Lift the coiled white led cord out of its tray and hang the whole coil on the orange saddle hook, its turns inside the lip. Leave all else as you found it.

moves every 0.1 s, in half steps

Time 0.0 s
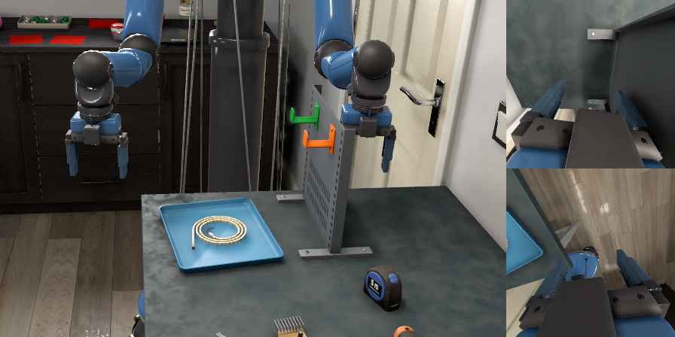C526 R425668575500600500400500502094e436623652 L562653565500600500400500501094e554618642

hold
R506500500500498500500
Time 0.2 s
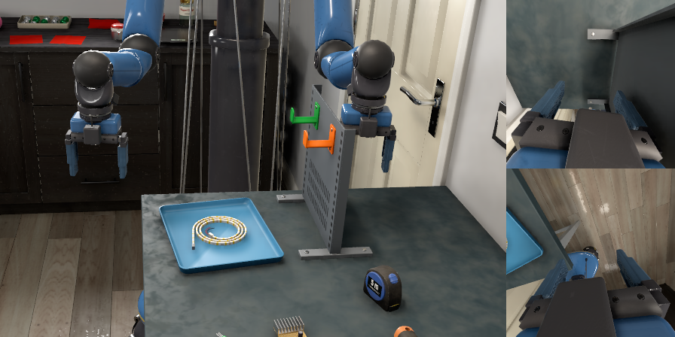C526 R425668575500600500400500502094e436623652 L562653565500600500400500501094e554618642

R518502498500492500491
R536504494500484500500
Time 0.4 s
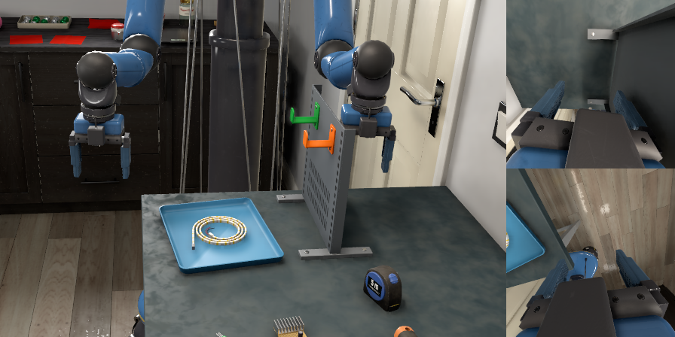C526 R428668574500600500400500497085e437623652 L562653565500600500400500501094e554618641

R556504492500476500485
R572506488500470500500
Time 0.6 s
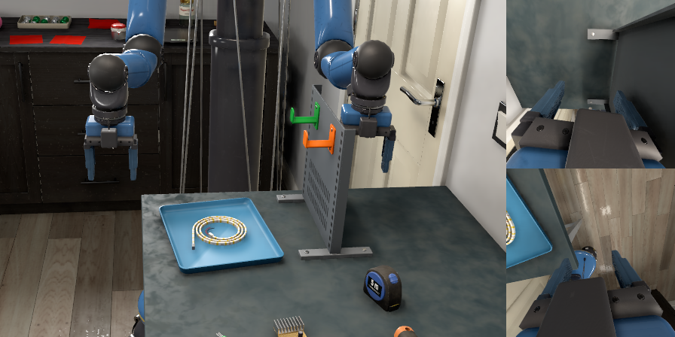C526 R434669573500600500401500487077e439623652 L562653565500600500400500501094e554618641

R584508486500466500492
R590508486500462500500
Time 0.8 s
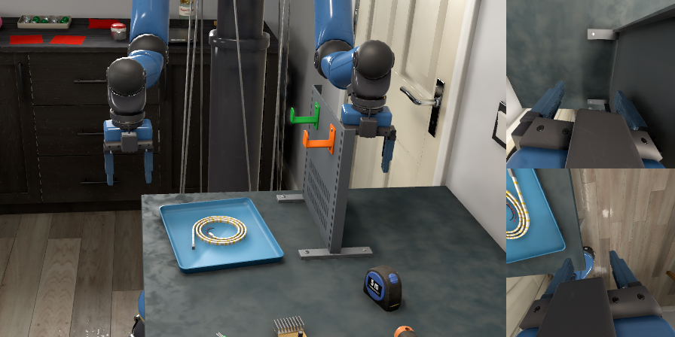C526 R444670571500600500404500474069e442623651 L562653565500600500400500501094e554618641

R590506486500462500492
R588508486500462498500
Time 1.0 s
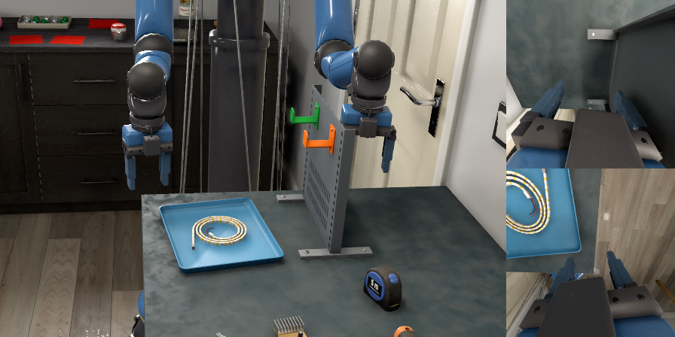C526 R454671570499600500409500460061e445622649 L562653565500600500400500501094e554618641

R588508488500462498492
R590508486498462500500
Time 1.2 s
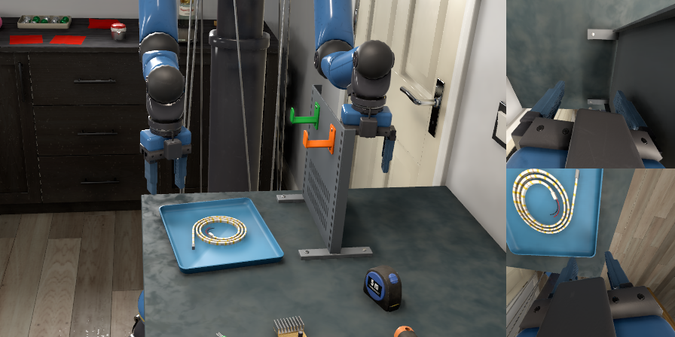C526 R461672568500600500414500450053e449620647 L562653565500600500400500501094e554618641

R590508486498462500491
R590508486500462498500
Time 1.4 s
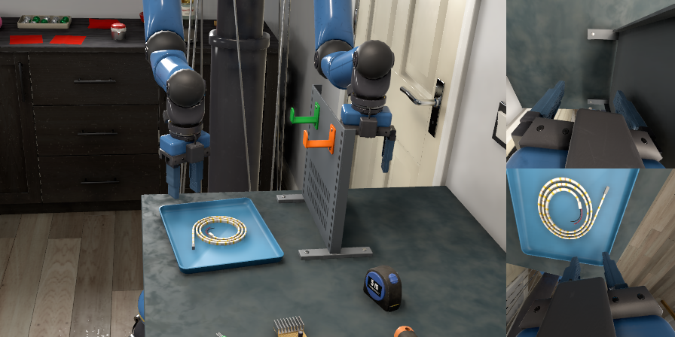C526 R471673567499600500422499438044e453618644 L562653565500600500400500501094e554618641

R590508486500462498494
R584508488500464500500
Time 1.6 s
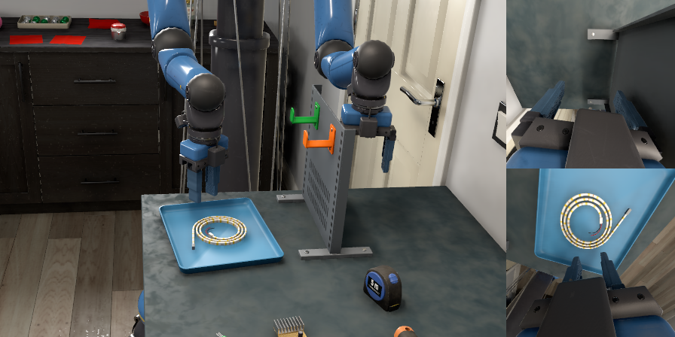C526 R481674565500600500432500427038e458615641 L562653565500600500400500501094e554618641

R574506490500468500500
R558504492500476500500
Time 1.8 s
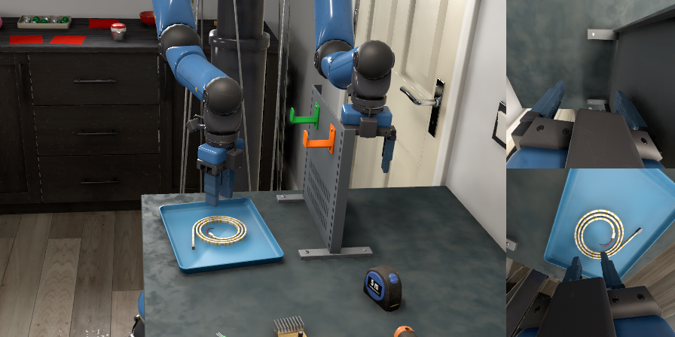C526 R491675564499600500444500417038e462612638 L562653565500600500400500501094e554618641

R536502494500486498500
R518500496498492498500
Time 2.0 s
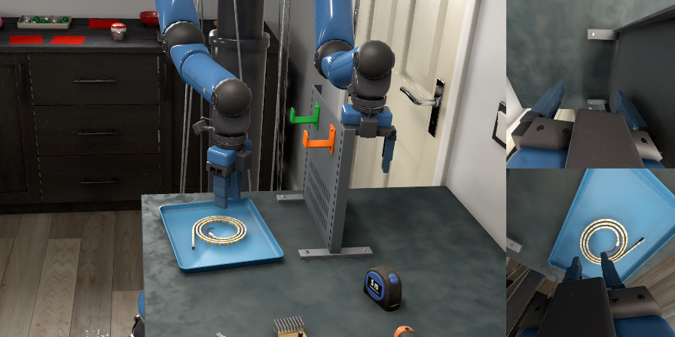C526 R495675563500600500447500415038e464610637 L562653565500600500400500501094e554618641

R506500500498496500497
R500498500500500500500
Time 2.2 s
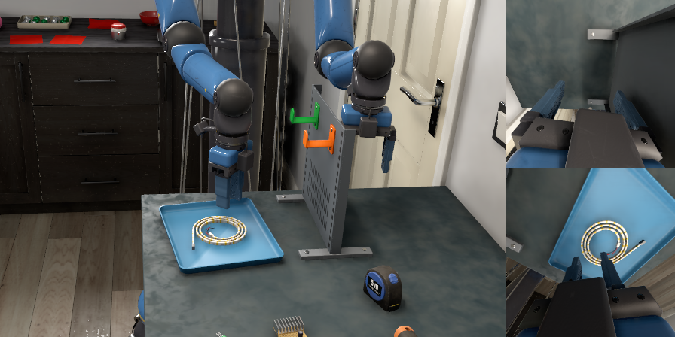C526 R495675563500600500448500414038e465610637 L562653565500600500400500501094e554618642

R500498500500500500497
R500498500500500500500
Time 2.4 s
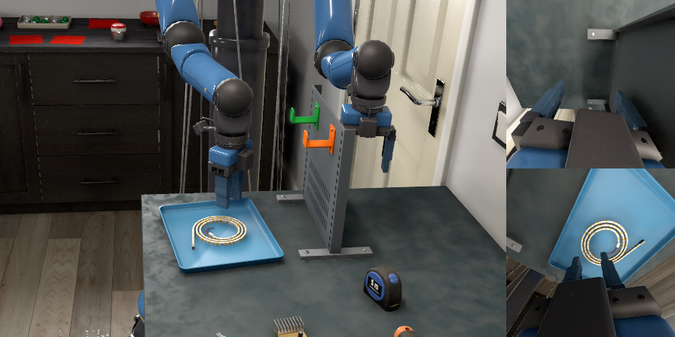C526 R495675563500600500448500414035e465610637 L562653565500600500400500501094e554618641

hold
hold
hold
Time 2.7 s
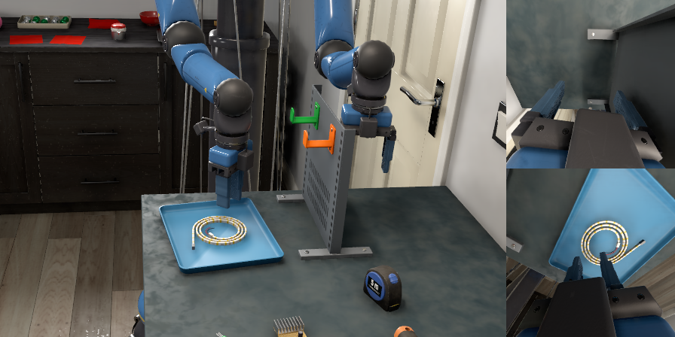C526 R495675563500600500448500414035e465610637 L562653565500600500400500501094e554618642

R502510504
R506522506
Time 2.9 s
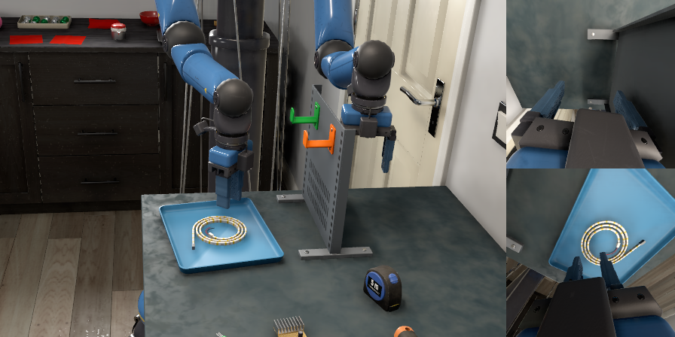C526 R495676563500600500448500414035e465610637 L562653565500600500400500501094e554618641

R510536510
R510544510
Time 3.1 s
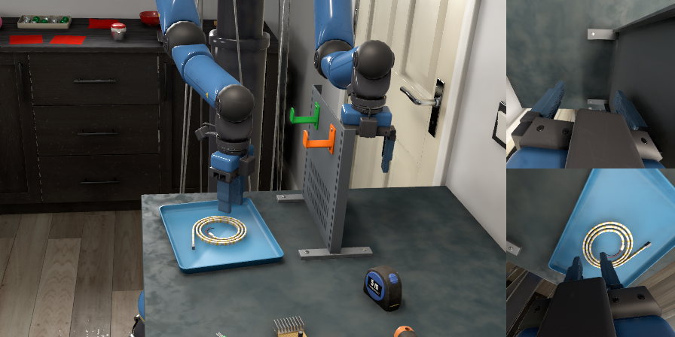C526 R496678564500600500448500414035e465610637 L562653565500600500400500501094e554618641

R508544508
R504534502
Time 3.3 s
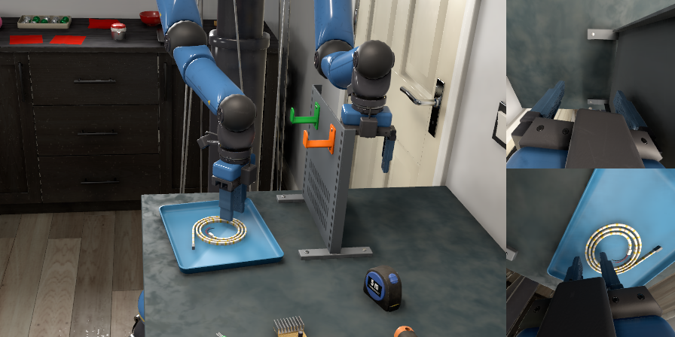C526 R497685565500600500448500414035e466610636 L562653565500600500400500501094e554618641

R500522500
R500514502
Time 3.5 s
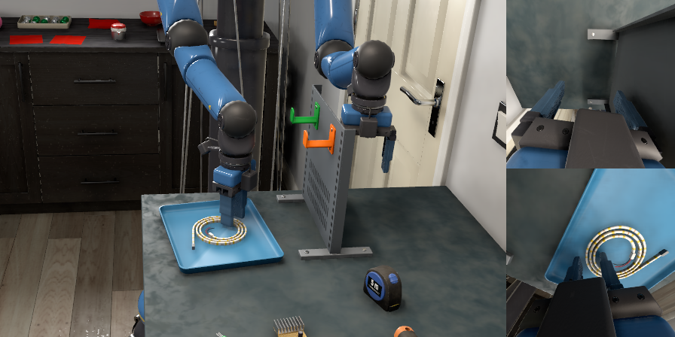C526 R497688565500600500448500414035e466609636 L562653565500600500400500501094e554618642

R500506502
hold
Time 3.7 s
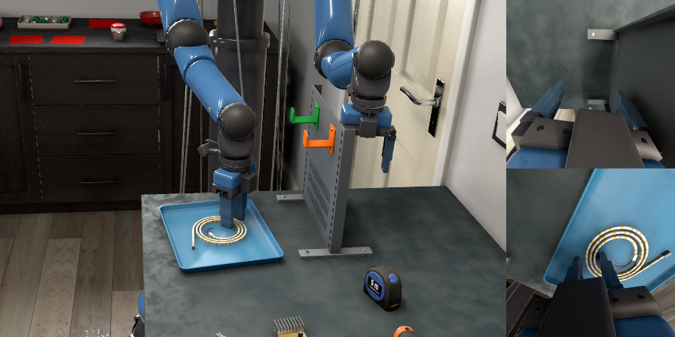C526 R497689565500600500448500414035e466609636 L562653565500600500400500501094e554618641

R500500500500500500495
R500500500
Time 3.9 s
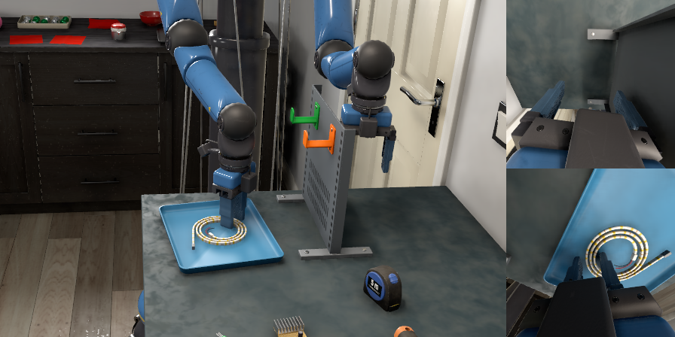C526 R497689565500600500448500414035e467609636 L562653565500600500400500501094e554618641

hold
hold
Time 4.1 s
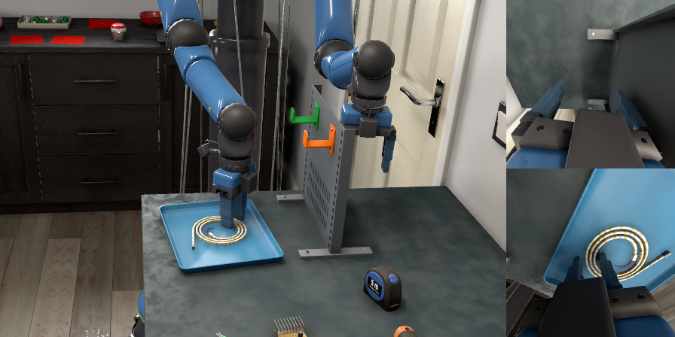C526 R497689565500600500448500414030e467609635 L562653565500600500400500501094e554618642

R500498500500500500495
hold
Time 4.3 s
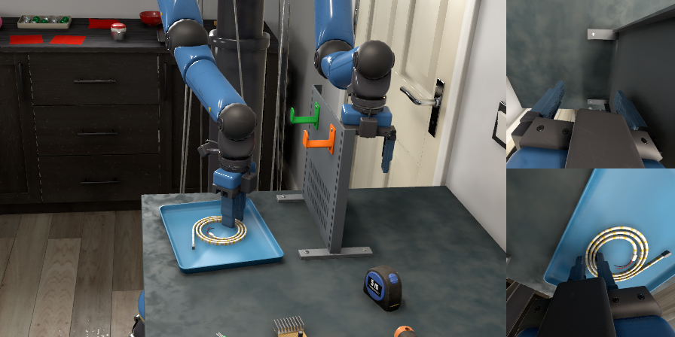C526 R497689565500600500448500414025e467609635 L562653565500600500400500501094e554618642

R500500500500500500495
hold
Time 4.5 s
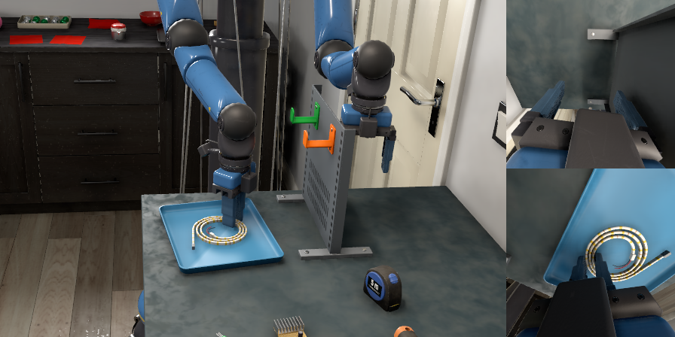C526 R497688565500600500448500414020e467608635 L562653565500600500400500501094e554618642

R500500502500500500495
hold
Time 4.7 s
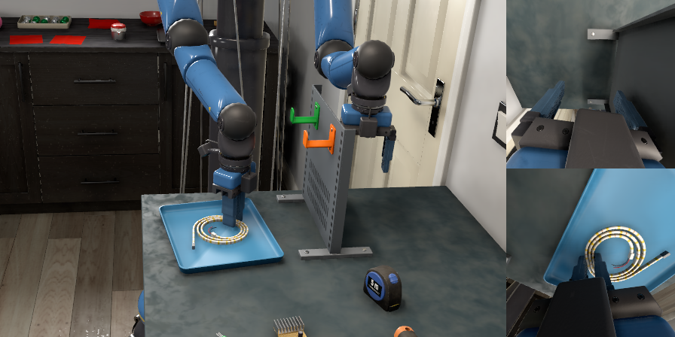C526 R497688565500600500448500414017e467609635 L562653565500600500400500501094e554618642

R500500500500500500495
hold
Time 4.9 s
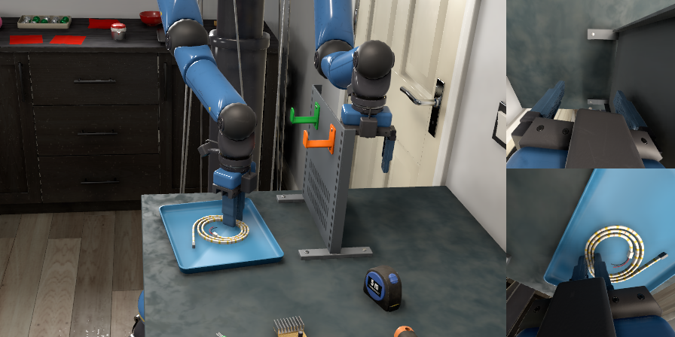C526 R497688565500600500448500414017e467609635 L562653565500600500400500501094e554618641

R500500500500500500495
hold
hold
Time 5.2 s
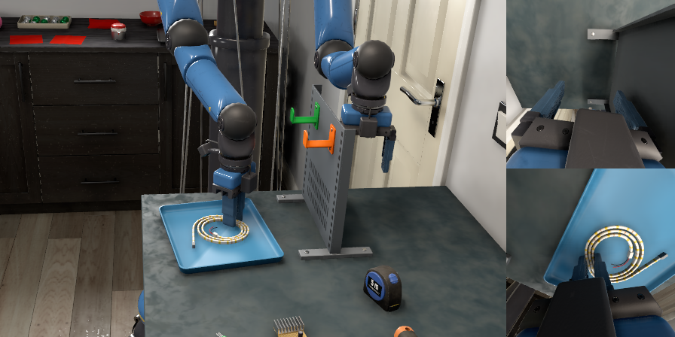C526 R497688565500600500448500414017e467608635 L562653565500600500400500501094e554618642

R500492500
R500480500 L502498500
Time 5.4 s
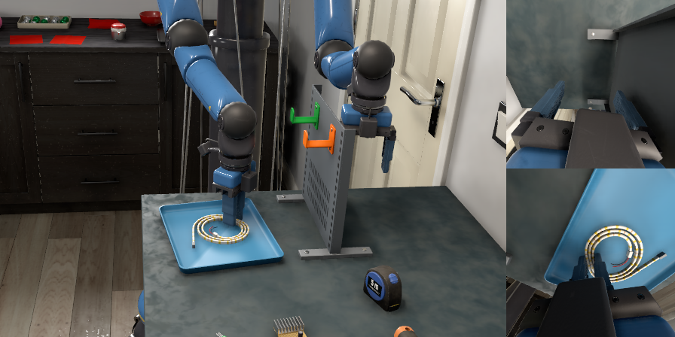C526 R497687565500600500448500414017e467609636 L562653565500600500400500501094e554618642

R500462502 L506498502
R500448502 L508498502
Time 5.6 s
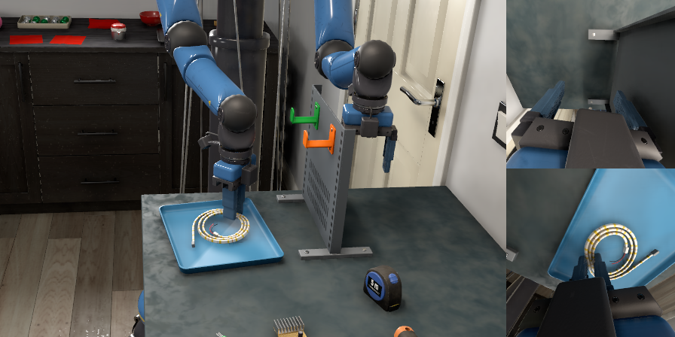C526 R497683565500600500448500414016e466610637 L563653565500600500400500501094e555618641

R502434498500504500500 L510500502
R506428492500510500500 L512500500
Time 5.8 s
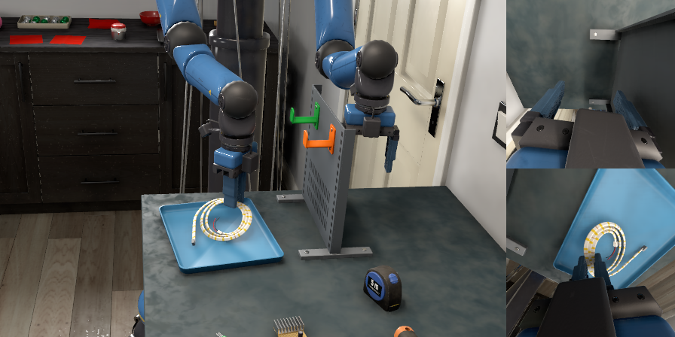C526 R498677565500600500447500415016e466611638 L564653566500600500400500501094e555618641

R510430486500516498500 L514500500
R516432480500524498500 L516500500
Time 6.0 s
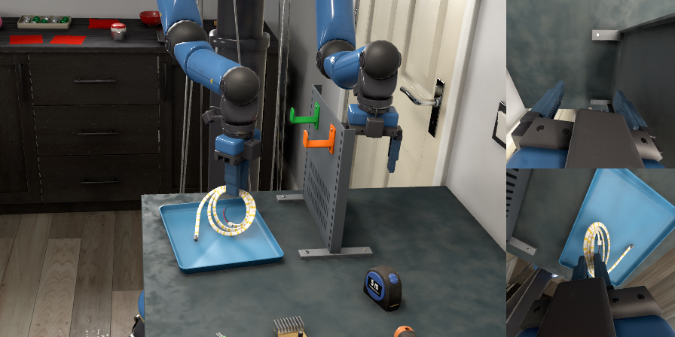C526 R499669563501600500442500418016e466610637 L565653566500600500400500501094e556618641

R520434474500530498500 L518500500
R522438472498532498500 L520498500
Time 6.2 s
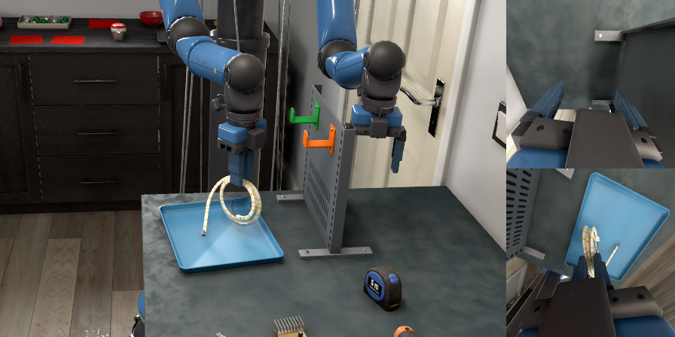C526 R501660560501600499431500428016e468607634 L568653565500600500400500501094e557618641

R524440472498534498500 L520498500
R524438472500536498500 L518500500
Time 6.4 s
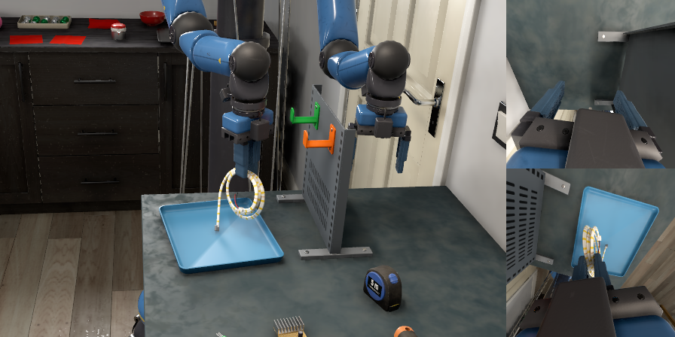C526 R504653556502600498422501437016e469603631 L570653565500600500400500501094e557617641

R522438470500536498500 L518500500
R522438470498534498500 L520500500
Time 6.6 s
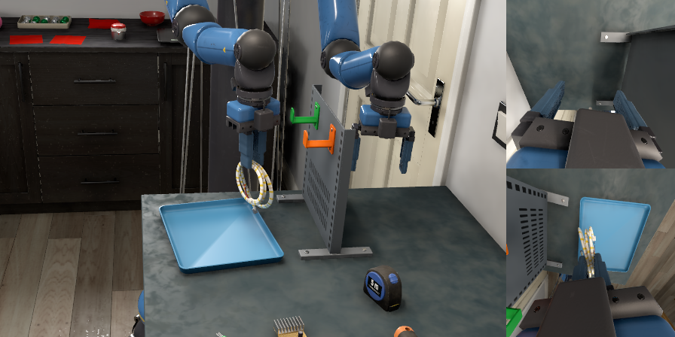C526 R506647553503600498414501449016e471598627 L572653565500600500400500501094e558617641

R524438472498534498500 L520498500
R526438474498534498500 L516498502
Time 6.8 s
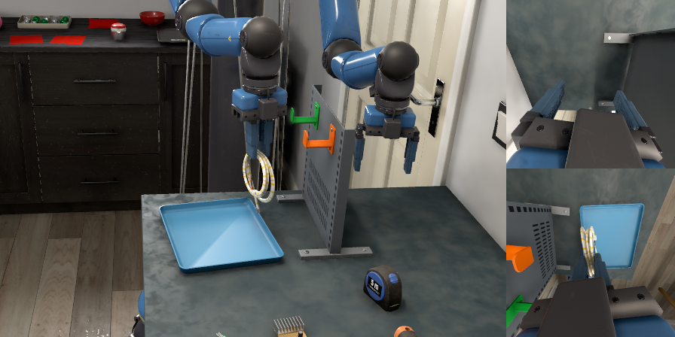C526 R509642551503600497410501457016e473594624 L574653565500600500400500501094e559617641

R530440480498532496500 L514498502
R534444488500530496500 L512500500
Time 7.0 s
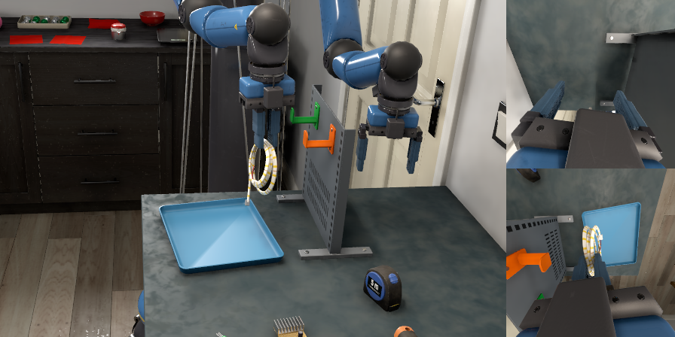C526 R513633548504600496404503472016e475589622 L576653565500600500400500501094e560617641

R536450496500524498500 L508500500
R536458502498518500500 L506498500
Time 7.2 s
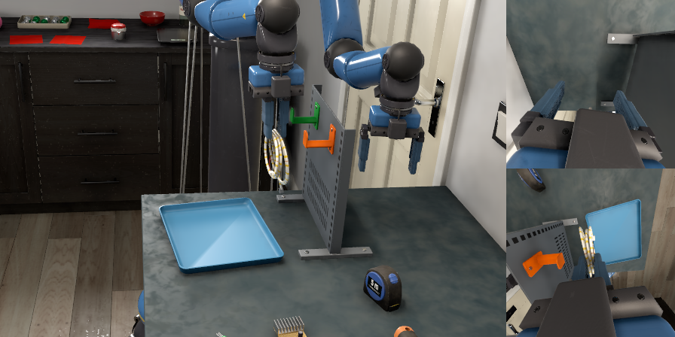C526 R517628547504600496402503480016e478585620 L577653565500600500400500501094e560617640

R526472504500512500500 L504498500
R516482504500508500500 L502498502
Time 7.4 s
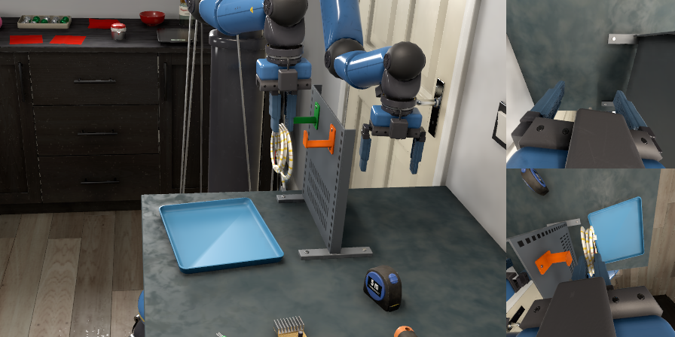C526 R519626548504600496401503484016e480582620 L577653565500600500400500501094e560617640

R508490502
L500500500
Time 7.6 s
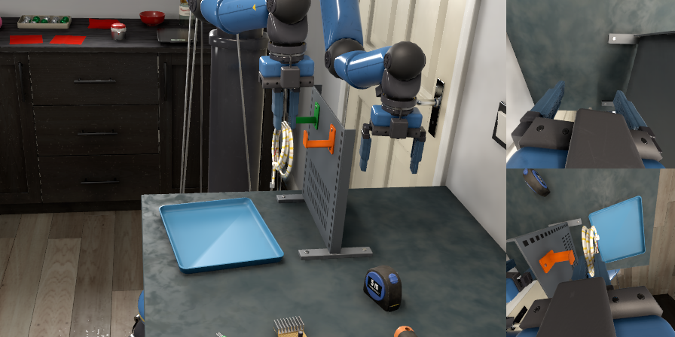C526 R520625548504600495401503485016e481582620 L577653565500600500400500501094e561617640

hold
hold
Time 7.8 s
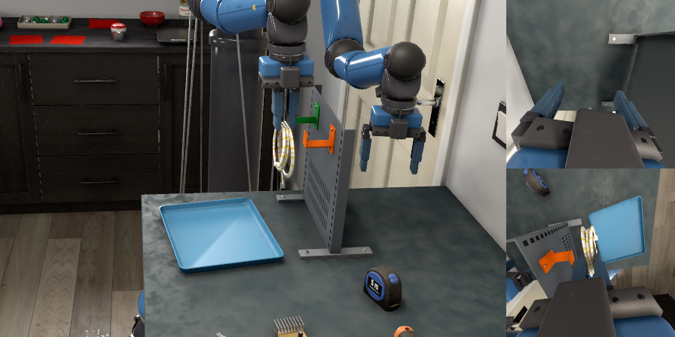C526 R520625548504600495401503485016e481582620 L577653565500600500400500501094e561617640

hold
hold
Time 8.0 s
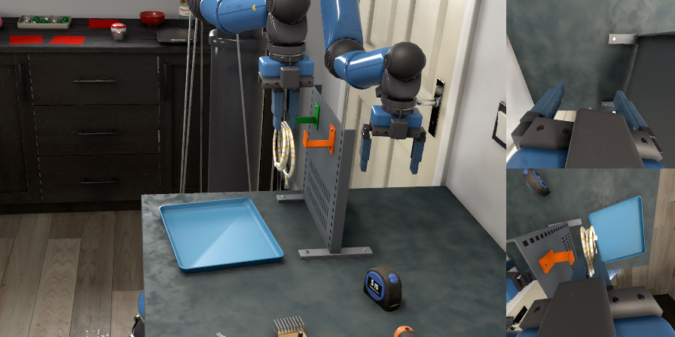C526 R520625548504600495401503485016e481582620 L577653565500600500400500501094e561617640

hold
hold
